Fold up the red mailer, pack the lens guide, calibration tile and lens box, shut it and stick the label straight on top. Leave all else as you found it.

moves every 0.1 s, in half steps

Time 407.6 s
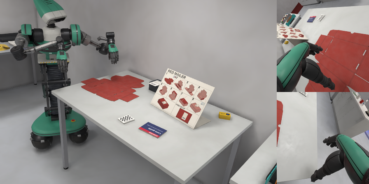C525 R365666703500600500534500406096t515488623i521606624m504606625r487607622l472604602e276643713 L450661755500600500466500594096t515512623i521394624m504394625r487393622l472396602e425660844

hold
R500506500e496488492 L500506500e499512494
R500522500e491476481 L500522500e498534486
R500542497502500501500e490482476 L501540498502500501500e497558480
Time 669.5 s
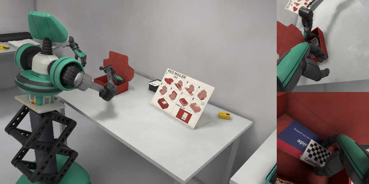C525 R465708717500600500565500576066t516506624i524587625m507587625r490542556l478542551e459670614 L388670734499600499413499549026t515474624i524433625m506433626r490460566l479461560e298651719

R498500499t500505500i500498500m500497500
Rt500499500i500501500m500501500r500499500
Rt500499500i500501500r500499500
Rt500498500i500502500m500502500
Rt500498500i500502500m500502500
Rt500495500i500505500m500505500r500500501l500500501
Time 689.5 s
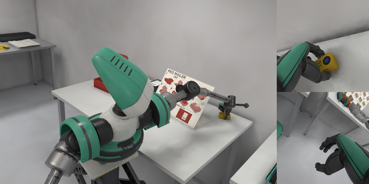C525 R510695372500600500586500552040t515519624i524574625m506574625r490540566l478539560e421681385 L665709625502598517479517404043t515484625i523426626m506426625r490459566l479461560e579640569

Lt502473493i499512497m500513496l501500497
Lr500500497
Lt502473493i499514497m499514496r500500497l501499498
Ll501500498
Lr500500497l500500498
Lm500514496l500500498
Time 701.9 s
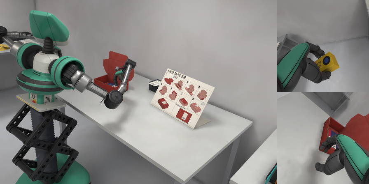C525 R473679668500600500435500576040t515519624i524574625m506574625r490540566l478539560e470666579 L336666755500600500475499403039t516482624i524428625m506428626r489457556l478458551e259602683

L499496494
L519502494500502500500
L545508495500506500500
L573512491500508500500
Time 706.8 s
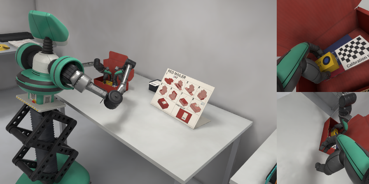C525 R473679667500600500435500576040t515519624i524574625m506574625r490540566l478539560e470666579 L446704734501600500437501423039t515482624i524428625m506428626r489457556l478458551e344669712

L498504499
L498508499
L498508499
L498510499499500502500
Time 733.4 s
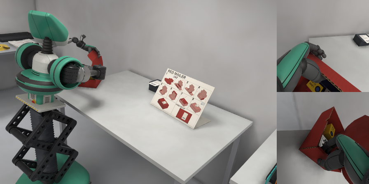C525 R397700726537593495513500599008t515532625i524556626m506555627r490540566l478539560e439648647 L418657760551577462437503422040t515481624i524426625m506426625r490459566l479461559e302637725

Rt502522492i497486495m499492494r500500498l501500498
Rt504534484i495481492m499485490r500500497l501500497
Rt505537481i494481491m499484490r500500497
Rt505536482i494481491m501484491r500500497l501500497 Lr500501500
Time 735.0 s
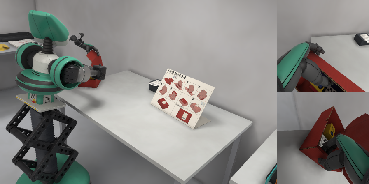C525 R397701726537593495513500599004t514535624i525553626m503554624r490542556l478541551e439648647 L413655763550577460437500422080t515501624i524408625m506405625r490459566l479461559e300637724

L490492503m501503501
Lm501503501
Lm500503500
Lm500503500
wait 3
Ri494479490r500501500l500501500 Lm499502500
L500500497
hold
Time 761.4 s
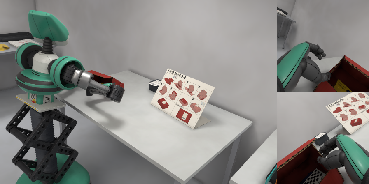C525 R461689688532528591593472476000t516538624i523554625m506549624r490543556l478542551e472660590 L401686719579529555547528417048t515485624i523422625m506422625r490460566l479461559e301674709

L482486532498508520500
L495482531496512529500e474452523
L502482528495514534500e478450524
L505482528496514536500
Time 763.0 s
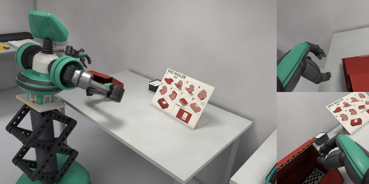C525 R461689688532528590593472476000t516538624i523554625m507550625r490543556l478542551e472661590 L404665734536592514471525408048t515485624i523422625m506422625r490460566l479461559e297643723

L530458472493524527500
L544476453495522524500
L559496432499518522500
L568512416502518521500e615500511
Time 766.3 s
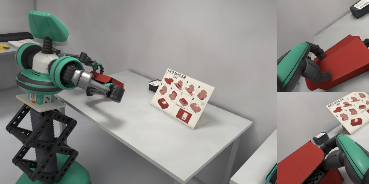C525 R461690689532528590593472476005t516535625i524557625m507552625r490543556l478542551e472660590 L431674703514597520444524421048t515485625i523422625m506422625r490460566l479461559e341646723

Rt499492500i500509500m500513500r500498503l500498502
Rt500487499i500514500m500518500r500497504l500499502
Rt500484499i500517500m500519500r500498507l501498506
Rt500483500i500518500m500518500l500500504
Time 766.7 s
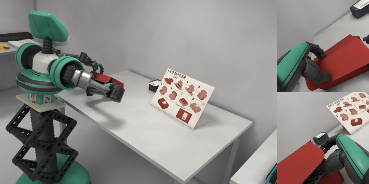C525 R461689689532528590593472476038t515520624i524574625m507572625r490540562l479540555e472660590 L431674703514597520444524421049t515485625i523422625m506422625r490460566l479461559e341646723

Rt500482500i500517500m500517500r500500504l500500502
Rt500482500i500517500m499518500r500500502l500500502 Lt500499500
Rt500482500i500517500m499518500r500500502
Rt500483499i500514500m500517500r500500502
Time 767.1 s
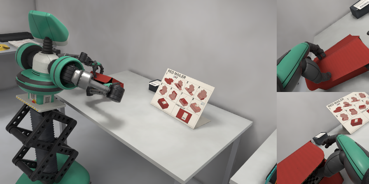C525 R461689689532529590593472476084t515497625i524597626m506595626r490540565l478540558e472660590 L431674703514597520444524421049t515485625i523422625m506422625r490460566l479461559e341646723

Rm500512500l500500501
Ri500504500 Lt500499499
Rt500499500i500503500
hold
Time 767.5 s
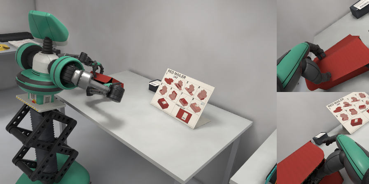C525 R461690689532529590593472476096t515489623i524604625m506604626r490540566l478540559e472660590 L431674703514597520444524421049t515485624i523422625m506422625r490460566l479461559e341646723

Rl501499501
Lt499498500
R500498497
R497496488
R492492477e497510473
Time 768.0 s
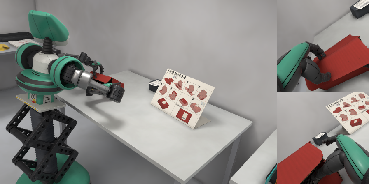C525 R461689687532529590593472476096t515489624i524603625m506604626r490540566l479539560e472660589 L431674703514597520444524421049t515486624i523422625m506422625r490460566l479461559e341646723

R489490467e495516462
R491488461e494514457
R499486460e495508452 Lt500497501
R512488462e497500446
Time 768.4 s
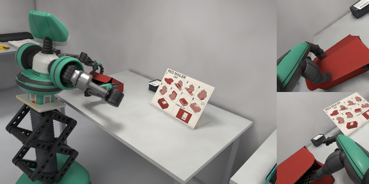C525 R460686679532529590593472476096t515489624i524603625m506604625r490540566l479539560e471663580 L431674703514597519444524421048t515485625i523422625m506422625r490460566l479461559e341646723

R529490467498500499500e498490442
R536490477492496497500e499480443
R535486488484492496500e503470451
R530484497475488494500
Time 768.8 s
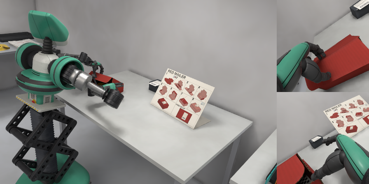C525 R466685675530534589593469481096t515489624i524603625m506604625r490540566l479539560e471659569 L431674703514597520444524421048t515485625i523422625m506422625r490460566l479461559e341646723

R525484503469486495500 Lt499498499
R523482506467484494500
R523484506466484493500
R523482506466484493500
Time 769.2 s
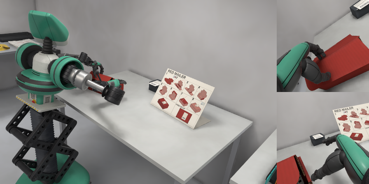C525 R471682675521555580593462501096t515489624i524603625m506604625r490540566l479539560e473650562 L431674703514597520444524421048t515485624i523422625m506422625r490460566l479461559e341646723

R523482506465484494500
R523484506465484494500 Lt500498500
R523484506466484493500
R523484509466484493500
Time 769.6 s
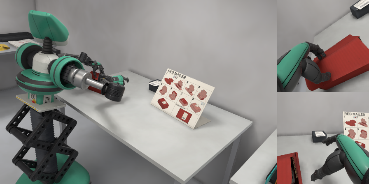C525 R476679676516573566590461522096t515489624i524603625m506604625r490540566l479539560e474643560 L431674703514597520444524421048t515485624i523422625m506422625r490460566l479461559e341646723

R523484509469482492500
R521486512472476495500
R521488515475472497500
R522488518480470498500 Lt500499500
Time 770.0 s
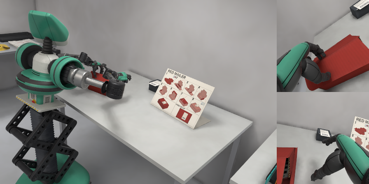C525 R480677678508585552582465545096t515489624i524603625m506604625r490540566l479539560e474639559 L431674703514597520444524421048t515485624i523422625m506422625r490460566l479461559e341646723

R522486518481468499500
R520488520481466499500
R520488520481466499500
R520488520481468499500
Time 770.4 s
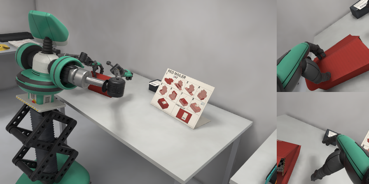C525 R483675682498591542571471565096t515489624i524603625m506604625r490540566l479539560e475637560 L431674703514597520444524421048t515485624i523422625m506422625r490460566l479461559e341646723

R520488520481468499500
R519488521480466498500e511484530
R520488520480466498500
R519488521482468497500
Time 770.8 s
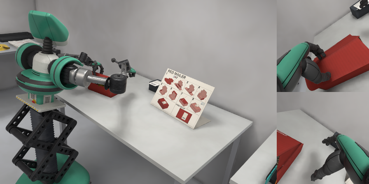C525 R488673685490596527553482583096t515489624i524603625m506604625r490540566l479539560e477634567 L431674703514597520444524421048t515485624i523422625m506422625r490460566l479461559e341646723

R516490522482468497500
R511492525484466496500
R502494531489464492500
R493498537493464490500
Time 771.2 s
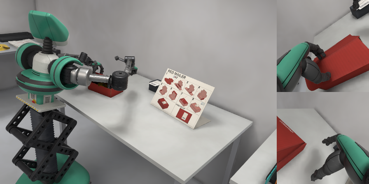C525 R490671691489599513527491596096t515489624i524603625m506604625r490540566l479539560e479633577 L431674703514597520444524421048t515485624i523422625m506422625r490460566l479461559e341646723

R489500539495466487500 Lt501499500
R487502542498466486500
R487502542498464486500
R487502542498464486500
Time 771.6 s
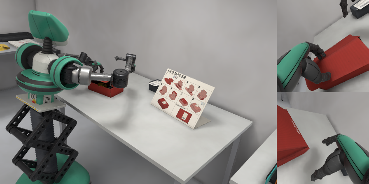C525 R488672700496600508500492600096t515489624i524603625m506604625r490540566l479539560e479634588 L431674703514597520444524421048t515485624i523422625m506422625r490460566l479461559e341646723

R487502542497464488500
R485502541497464488500e491494557
R485500541498464486500
R487500542498466486500
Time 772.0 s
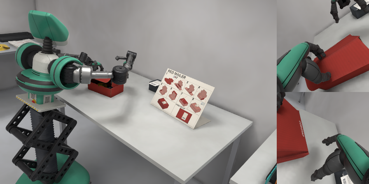C525 R485672708503600505474496596096t515489624i524603625m506604625r490540566l479539560e477634600 L431674703514597520444524421048t515485624i523422625m506422625r490460566l479461559e341646723

R487502542498466486500
R478506544499464487500
R463514548501464488500
R450520553504464491500
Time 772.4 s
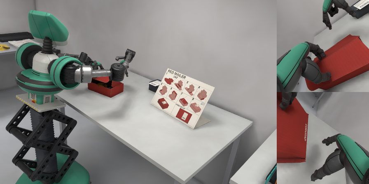C525 R479674718511599506449500586096t515489624i524603625m506604625r490540566l479539560e473634614 L431674703513597520444524421048t515485624i523422625m506422625r490460566l479461559e341646723

R440524556506464492500
R435526559506464492500
R435528559506464492500e455506566
R444532551505468494500e456506555
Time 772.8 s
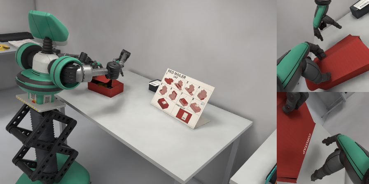C525 R467680731513598513428500570096t515489624i524603625m506604625r490540566l479539560e465637627 L431674703514597520444524421048t515485624i523422625m506422625r490460566l479461559e341646723

R460540535505478496500
R476554520504488498500 Lt500498500
R491562506
R498560499
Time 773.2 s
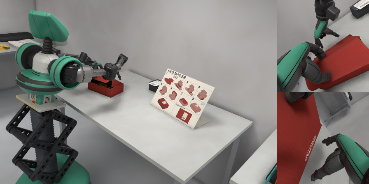C525 R462692735514598516423500564096t515489624i524603625m506604625r490540566l479539560e459641633 L431674703514597520444524421048t515485624i523422625m506422625r490460566l479461559e341646723

R501546498500500500500
R500528500
hold
hold
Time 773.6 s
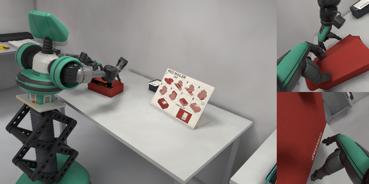C525 R462697734513598516423500564096t515489624i524603625m506604625r490540566l479539560e458645633 L431674703514597520444524421048t515485624i523422625m506422625r490460566l479461559e341646723

hold
R498500499
R495502496
R493504493
R494504491 L502500501501500498500
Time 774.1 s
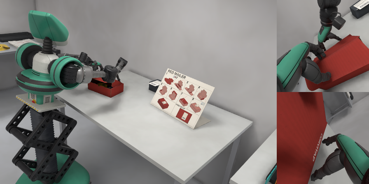C525 R461697734513598516423500564096t515489624i524603625m506604625r490540566l479539560e459645632 L431674703514597520444524421048t515485624i523422625m506422625r490460566l479461559e341646723

R495504494500498500500 L502504501506498495500
R495502496 L502506504514498491500
R497502498 L503512507523500485500e494502501
L507516510528500481500t501497500e494500501
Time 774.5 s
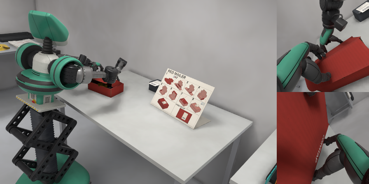C525 R460698733513598516422500563096t515489623i523603625m506604625r490540566l479539560e460646631 L431675704520594528446534423049t515486624i523422625m506422625r490460566l479461559e340647723

L511518515527500483500
L515516521523500485500
L517514527514500491500t501495500
Ri501502499 L519512528t501494500
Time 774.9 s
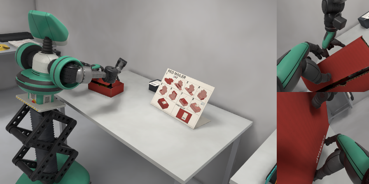C525 R460698733513598516423500563096t514489623i523603625m506604625r490540566l479539560e460646631 L434678708529586542451551430051t515488625i523422625m506422625r490460566l479461559e340647723

L514516522493500503500t501493499
Ri502503499 L508522513487500508500t501493499
L500530500t501494500
Ri502504499 L494532491504500498500t501495500
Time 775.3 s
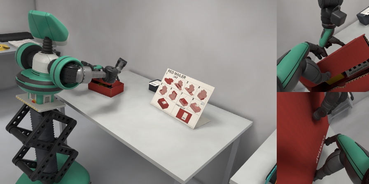C525 R460698733513598516423500563096t514489623i523603625m506604625r490540566l479539560e460645631 L435682710526589537449545427048t515484624i523422625m506422625r490460565l479461559e339649723

Ri502504499 L489534485517500487500e502516497
Rt502500500 L487530481526500481500
L488522482524500483500
Ri502502499 L491516486519500487500t501497500
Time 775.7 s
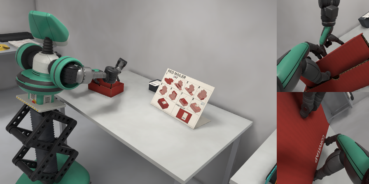C525 R460698733513598516423500563096t515490624i524605625m506604625r490540566l479539560e460646631 L433687707534580549454560434047t515482624i524421625m506421626r490460566l479461559e340652722

Rt501500500
Ri502502499 Lt501499500
Ri502502499 L500502500
Lt500500501m500502499
Li500502500
L500500497495500504500t500501500m500503499
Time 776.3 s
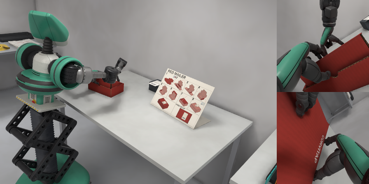C525 R460698733513598516423500563096t515490623i524603625m506604625r490540566l479539560e460646631 L432688706537577552456564437047t515482625i524421625m506421625r490460566l479461559e340654721

L498498496487500508500
L496494492477500515500t500502500
L493492490470500521500t500501500e495486504
L492490487469500522500i500503500m500503500
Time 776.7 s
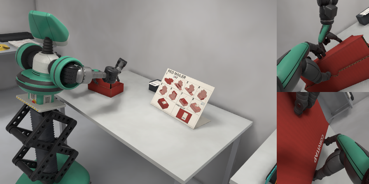C525 R460698733513598516423500563096t516490623i525602625m506604625r490540566l479539560e460646631 L431687704528587540451549428049t515484625i524421625m506420625r490460566l479461559e339652722

Rt499500500i499503499 L491490486469500522500m500504500
Ri499502499 L490498483466502523500
L487504483466502523500i500502500
L489510485468500521500m500504500
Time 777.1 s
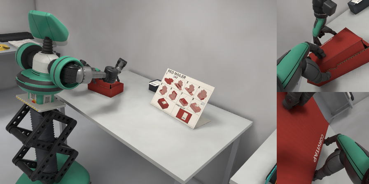C525 R460698733513598516422500563096t515490623i524601626m506604625r490540566l479539560e460646631 L429687700513597519444523420048t515484624i524423625m506421625r490460566l479461559e339651722

L492516487468500521500i500499500
Ri500504499 L494520491476500517500e503502500
L496524495483500513500
L498524499491500506500
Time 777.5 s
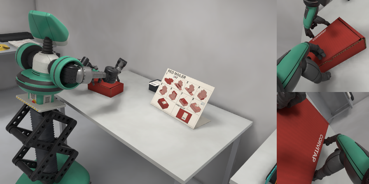C525 R460698733513598516422500563096t515489623i524603625m506604625r490540566l479539560e460646631 L427691698501600502443502418047t515484624i524422625m506423625r490460566l479461559e339652722

L498518499
L498510499
hold
Lm499500500
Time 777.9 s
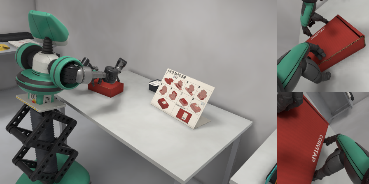C525 R460698733513598516422500563096t515489623i524604625m506604625r490540566l479539560e460646631 L427693698500600500443500418047t515484624i524422625m506423625r490460566l479461559e339653722

hold
R500498500t500506501i500498501m500498500 Lt500497500i500503500m500503500
R502486504t500511501i500492501m500492500 L498492499t500492500i500508500m500508500
R506472505t500514501i500489500m500488500 L500478500t500488500i500512500m500512500
R512454504499504502500t500511500i500490500m500488500 L499456504500502500500t500489500i500512500m500512500
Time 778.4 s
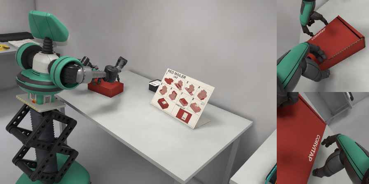C525 R461694733513598516423500563077t515502625i524593626m506594625r490540566l479539560e460645631 L427690698500600500442500418028t515475625i524431625m506433625r490460566l479461559e339653722

R522440496496508502500t500510500i500491499m500488500e507464500 L497446510500506500500t500489500i500510500m500505500
R540436479493518507500t500511500i500489500m500488500 L493454530500518500500t500496500i500505500m500505500
R554440462490528510500t500512500i500489500m500488500 L491468547500528500500t500496500i500504500
R558454460497532510500t500510500i500488500m500488500 L488478561500534500500t500497499i500503499
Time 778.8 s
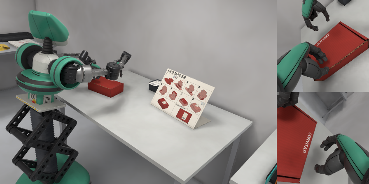C525 R468683729510599510431500572053t515514625i524582626m506581626r490540566l479539560e464638628 L426682703500600500433500426015t515468625i524439626m506439625r490460566l479461559e334649724

R556468466507530507500t500509500i500488500m500488500 L489480563501536498500t501490497i499506498m500505498r500499498l500499499e435478512
R555484475514530505500t500509500i500489500m500495500 L488482565501538498500t500499500i500499500m501500500r500499500l500500501
R550492482520530502500t500503500i500494500m500494500 L488482565500538500500i500498501r500500501
R548496485523530502500t500504500i500497500 L486484564500538500500m500498501
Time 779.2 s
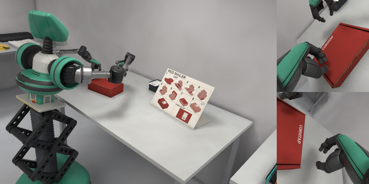C525 R481678723510598519451488587030t515524625i524568626m506570626r490540566l479539560e471639615 L423678718499600500414499449010t515465624i524440625m507440625r490460566l478461560e321645726

R548496485523530502500t500506499i500496499m500495499r500500499l500500499e524510439 L487482562500538497500
R549496486523530502500t500502500i500499500m500499500r499500500l500501500e519506442 L487482562500538497500
R549498486524528500500r499500500l500500501 L488482565500536500500
R548498485524528500500r500500501l500500501 L488482565500536500500t500501500
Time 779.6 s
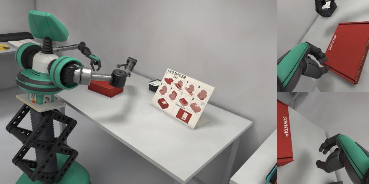C525 R491677721515593533471472592026t515526625i524567626m506567626r489540566l479539560e476641603 L421674732500600500403500474012t515466624i524440625m506440625r490460566l478461560e314642727

R549498483523530502500r501500500 L488482561501536498500
R548496485523530502500 L489486549501530498500
R548498485524530500500 L494490535500522500500
R548498485524530500500 L497494518500512500500
